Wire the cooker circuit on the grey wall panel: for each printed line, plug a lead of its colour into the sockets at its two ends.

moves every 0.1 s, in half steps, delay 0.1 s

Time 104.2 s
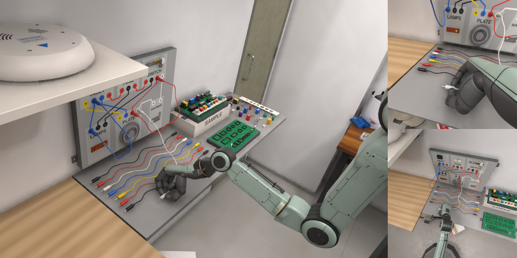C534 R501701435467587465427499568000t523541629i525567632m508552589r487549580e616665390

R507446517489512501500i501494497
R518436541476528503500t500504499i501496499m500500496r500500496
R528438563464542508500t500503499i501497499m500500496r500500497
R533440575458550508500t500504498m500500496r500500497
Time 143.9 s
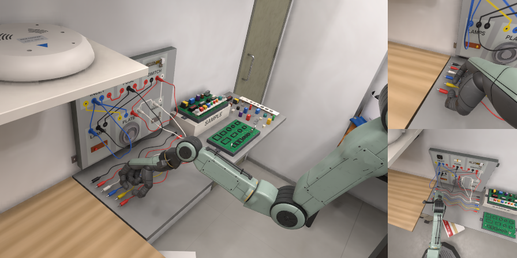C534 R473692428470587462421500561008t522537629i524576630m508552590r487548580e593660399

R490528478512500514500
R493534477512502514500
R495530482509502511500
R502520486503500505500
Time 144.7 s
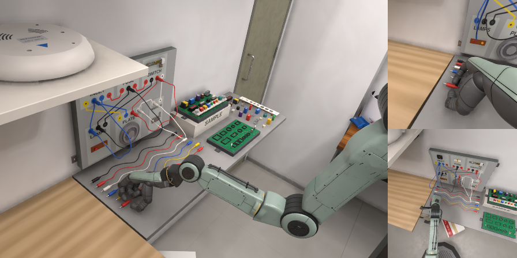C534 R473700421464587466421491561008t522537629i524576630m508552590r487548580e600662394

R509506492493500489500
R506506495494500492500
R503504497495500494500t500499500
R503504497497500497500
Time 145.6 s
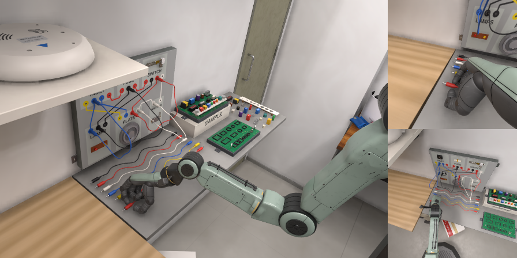C534 R476701419470587462421500562008t523537628i524576630m508552590r487548580e599662394

R495502503i500495500
R495502503t500504500i501495500
Ri501495500
Ri501495500
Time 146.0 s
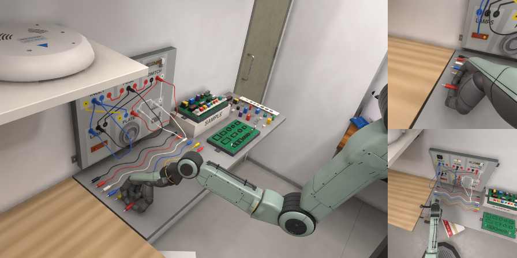C534 R475701419470587462421500562002t523540628i524570631m508552590r487548580e598662395

Rt499503500i500495500
Rt499499500i500499499
Rt499502499i500498498m500500498r500500498
R500498500t500504498i501495497m500499496r500500496
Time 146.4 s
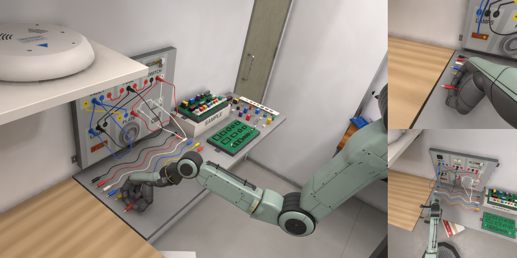C534 R475701419470587462421500562000t523541628i525567631m508552590r487548580e598662395

R501470503497502501500t500505498i501495497
R505434504494504505500i501495498m500500496r500500496
R516404509488514513500i501496499m500500496r500500497
R525388514479522521500i500497499m500500496r500500497
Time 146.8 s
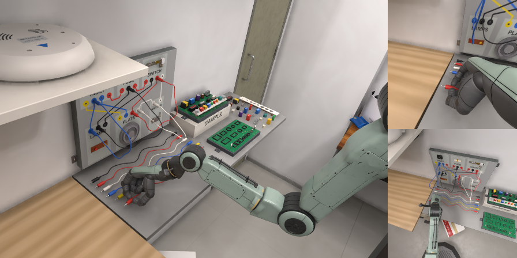C534 R476691420467585460423500564000t522541628i525566630m508552585r487549575e598662395

R529378515474524523500m500500496r500501497
R531378516474524523500t501505498i501496498m500500496r500501497
R529378515473522525500t501506498i501495498m500500496r500501497
R529378515473520525500m500501497r500501497
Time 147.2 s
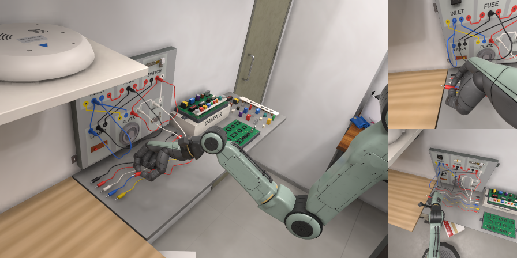C534 R481664423445569454437501577000t523541628i525566631m508552579r487550571e604663394

R526376517474516523500i501494497m500501498
R526376517474514523500t501507497m500502498r500501498
R524376518471512525500r500501499
R519378519473510525500
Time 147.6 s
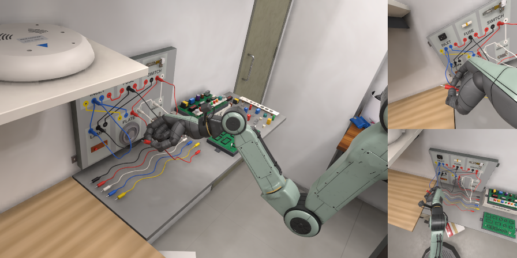C534 R487635427428548450447508584000t523542628i525566631m508554576r487551568e604663396

R517378520476508524500
R517378518476506522500
R517378520476504522500
R515378519476502522500
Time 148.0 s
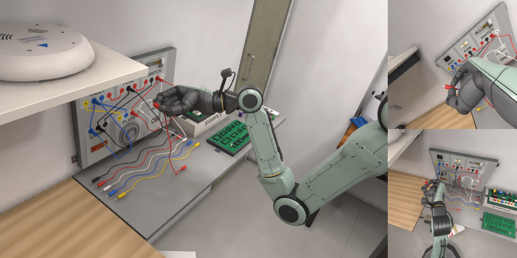C534 R490607431418524448450516585000t523542628i525566631m508554576r487551568e598661403

R515378519479502521500
R518390522478502516500
R528450536465508506500
R538520552450514493500
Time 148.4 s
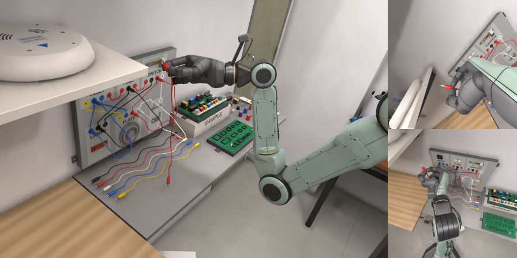C534 R494582437415504447450525583000t523542628i525566631m508554576r487551568e587654415

R543572557444518485500
R541600555443520482500
R538610552443522480500
R531610548444520478500
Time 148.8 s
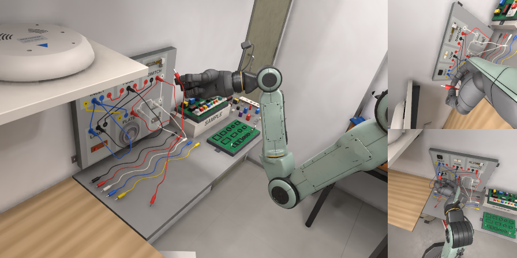C534 R502598450408495461467564569000t523542628i525566631m508554576r487551568e595657415

R498608527442512478500
R463600505442504478500
R431572512446500477500
R413542529451498476500
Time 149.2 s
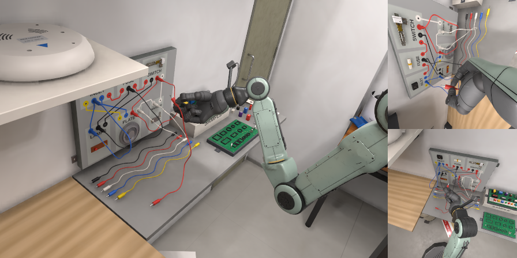C534 R499621455405496470485592535000t523542628i525566631m508554576r487551568e600659412

R413526542455500475500
R419520546461502477500
R424514543466502481500
R429508545476502484500
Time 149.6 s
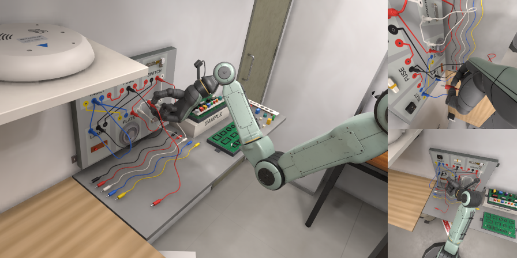C534 R480628464405503470502600503000t523542628i525566631m508554576r487551568e585649425

R433504548487500489500
R439500548
R448498545
R465496531502502501500
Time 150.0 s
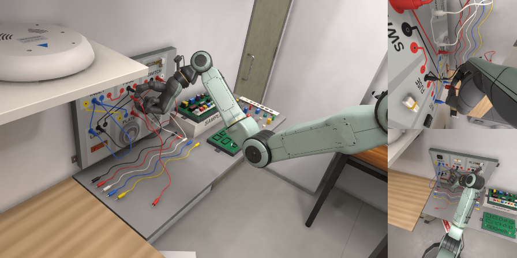C534 R465629473405506469508599493000t523542628i525566631m508554576r487551568e573637435

R481496515
R492496506t500505498
Rt500503499i501496499
Ri500497499m500500502r500500501
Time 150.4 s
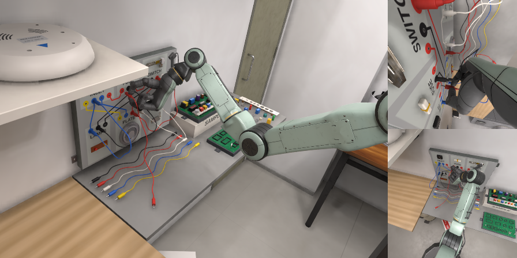C534 R461629476405506470508599493000t523542629i525566631m508554576r487551568e570632437

Rm500499503r500499503
Ri500496498m500499503
R500500500m500499503r500499502
hold
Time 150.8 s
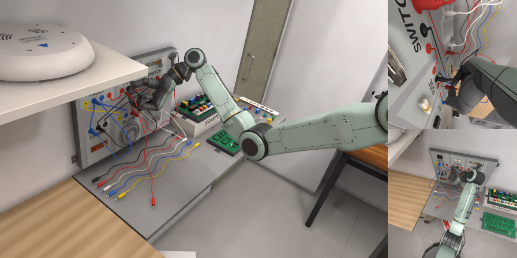C534 R461629477405506470508599493000t522541629i525566631m508553579r487550570e570632437

hold
R497500503
R492502506
R490502505
